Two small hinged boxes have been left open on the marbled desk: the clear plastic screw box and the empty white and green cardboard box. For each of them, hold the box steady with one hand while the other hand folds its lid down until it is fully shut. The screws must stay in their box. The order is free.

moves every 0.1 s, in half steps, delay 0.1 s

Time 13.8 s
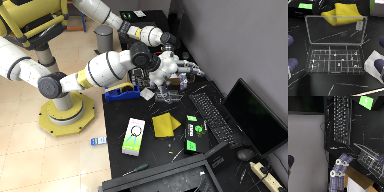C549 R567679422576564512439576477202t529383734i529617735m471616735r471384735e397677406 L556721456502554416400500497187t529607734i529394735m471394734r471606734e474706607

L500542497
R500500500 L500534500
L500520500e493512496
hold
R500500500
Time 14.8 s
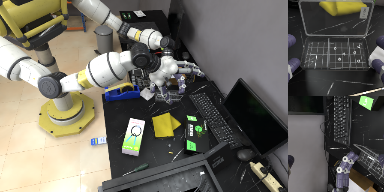C549 R568681422576564512439576477202t529383734i529617735m471616735r471384735e398677407 L556728456503556417400500497170t529597734i529402734m471402735r471599734e473708606

R524532505 Lt500502500i500503500m500503500r500496500
R523532506 Lt500499500i500505500m500504500r500495500
R523530506 Lt500497500i500504500m500503500r500497500
R520528512e506494509 Lt500499500r500499500
R518522519e504490501 Lt500498501i500503501m500503501r500497501
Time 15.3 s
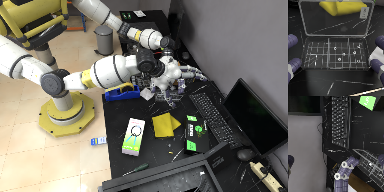C549 R575689424575565513439576477202t529383734i529617735m471616735r471384735e400675410 L556728456503556417400500497167t529597735i529404735m471404735r471596735e473708606

R511512531500502500500e501494504 Li500504501m500504501r500495501
R504500538 Lt500497500m500505500
R499490551 Lm500504500
R499488557e504494510
R499494562500500500500e504490504 Li500501500
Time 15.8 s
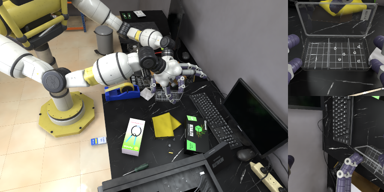C549 R576690435576564512439576478202t529383734i529617735m471616735r471384735e401674413 L556728456502556417400500497161t529594735i529407736m471405735r471595735e473708606

R498500561e504496510 Lt500501500i500497499m500500499r500500499
R496512562e504502513 Lm500500499
R498524561e503500506 Lm500501500
R499534551501500501500e500502506 Lr500499500
R499538542
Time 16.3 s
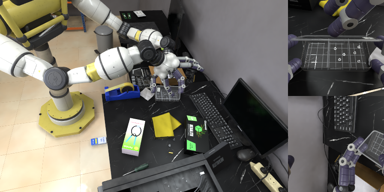C549 R575693450576564511439576478202t529383734i529617735m471616735r471384735e402673415 L556728456502556417400500497166t529596735i529404735m471404734r471596734e473708606

R498542535 Li500501500
R500540525
R500530517 Lm500502501r500498501
R500524514e499502496
R498518507e499496487
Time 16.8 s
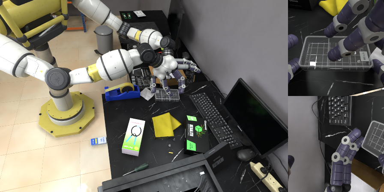C549 R575702457575565511438576478202t529383734i529617735m471616735r471384735e402677417 L556728456502556417400500497165t529595735i529405734m471404735r471596734e473708606

R500514500e499494487
R501514499 Lr500498500
R501518499m500503499
R501522499m500504498 Lm500503500
R501522499m500506497
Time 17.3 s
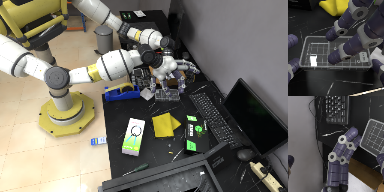C549 R575705457574566512437574478202t529383734i529617735m471611736r471384735e402675416 L556728456503556417400500497165t529595735i529405734m471404735r471595734e473708606

R503522500m500508497
R503524500m500510497
Rm500512496
R506522500m500514495 Lm500504501
R506522500m500517494
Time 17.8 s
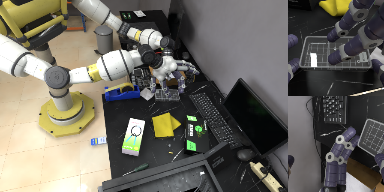C549 R575705457573567512436573477202t529383735i529617735m471608737r471384735e402674416 L556728456502556417400500497165t529595735i529405734m471404734r471595734e473708606

Rm500518494
R503516500m500519493 Lr500498501
R500490500m500521493
R496460499m500521492 Lt500506500i500494500m500497501r500505501
R485436496m500518493 Lt500511499i500489500m500490500r500511500
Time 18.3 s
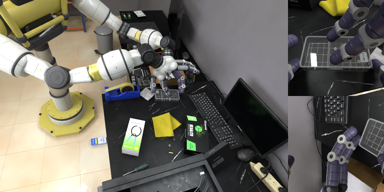C549 R575702457574566512437574478202t529383735i529617735m471626732r471384735e402674415 L556728456502556417400500497167t529596735i529404735m471404735r471597735e473708606

R475426494m500498500 L500500500t500510500m500488500r500512500
R468436492m500489504 Lm500493500r500506500
R463448494m500488505 L500496503t500502500i500498500m500497499
R448454492m500492503 L498474513t500510500i500489500m500490500r500509500
R429454490 L494446525500498500500
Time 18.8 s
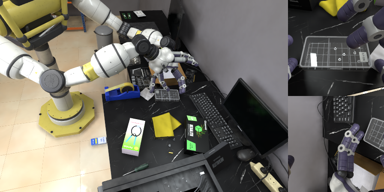C549 R565686456576564511439576478202t529383734i529617735m471618734r471384735e399674405 L556726457503556417400500497193t529609735i529391735m471391735r471609735e473708607

R418454485e468522447 L480428542501494501500m500492500
R415454485 L458426554501488501500t500502500
R422458486 L438434563503482500500e483512586
R428462489 L428440564503476503500e479516587
R442470492 L437438553503472503500e486506566
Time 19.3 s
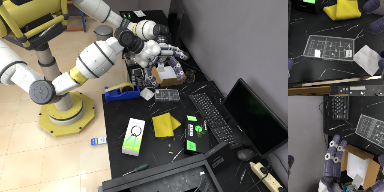C549 R544675452577563511440577479202t529383735i529617735m471617735r471384735e390679392 L545708471516557419402500481201t529617735i529383734m471383735r471617735e471709626

R458476491 L457434539504470504500e498494535
R476484495 L491430511504470504500
L523428486504470504500
L537444475504476504500
L537454475503478503500
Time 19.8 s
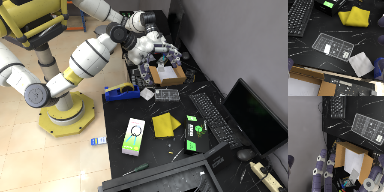C549 R538672451575565512439576478202t529383735i529617735m471617734r471384735e388678389 L545691473536560428411499455201t529617735i529383734m471383735r471617735e474704624

R500498500 L520474486
L506490494501496499500
L503502500
hold
R500500500
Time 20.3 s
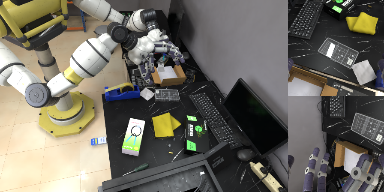C549 R538671451575565512438576478202t529383735i529617735m471617734r471384735e389678389 L548688472539561431414499450201t529617735i529383734m471383735r471617735e476701620

hold
hold
R501502501
hold
hold
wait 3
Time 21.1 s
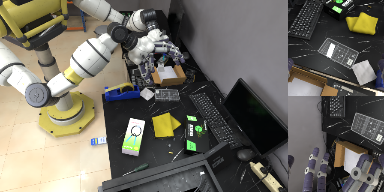C549 R538672451575565512438576478202t529383735i529617735m471617734r471384735e389678389 L548688472539561431413499450201t529617735i529383734m471383735r471617735e476702620

hold
hold
hold
hold
hold
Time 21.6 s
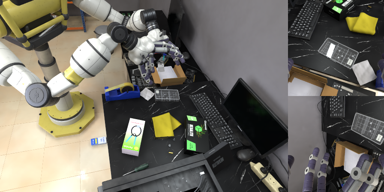C549 R538672451575565512438576478202t529383735i529617735m471617734r471384735e389678389 L548688472539561431413499450201t529617735i529383734m471383735r471617735e476702620

done
